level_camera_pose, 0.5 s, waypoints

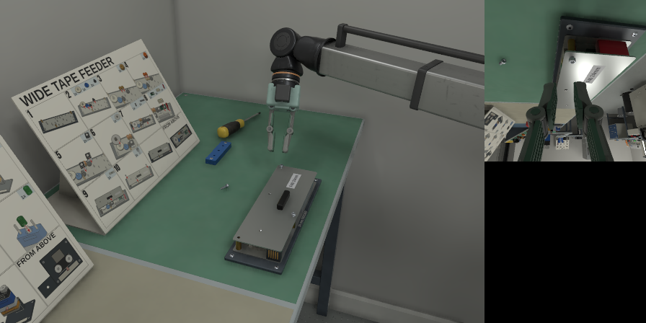R 81 470 889, -12 81 -58, 98 1 -19, 19. Base. Camera 561, 0 50 87, 100 0 0
R520617472488581442598501481019 B500500500

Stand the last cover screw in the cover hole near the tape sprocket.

R516618472501600492599501517019
